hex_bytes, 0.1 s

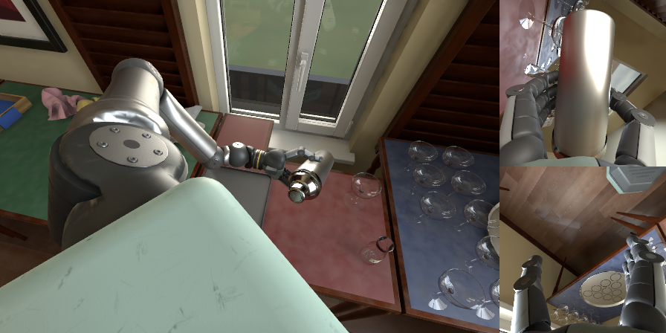R 624 403 -271, 0 100 0, -62 0 79, 126, tips 0 -75 145, 23 74 147, 0 74 147, -23 74 147. L 183 558 395, 96 -1 -29, 9 -94 34, 69, tips 0 45 145, 23 -41 147, 0 -42 146, -23 -42 146. Base. Head 52 53. Camera 1485, 0 80 60, 100 0 0

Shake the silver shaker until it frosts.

7F880080480080080000080080080080080080080080080080080080080A80380380A7FE7FD917800800800800800800800800800800800800800800800800800
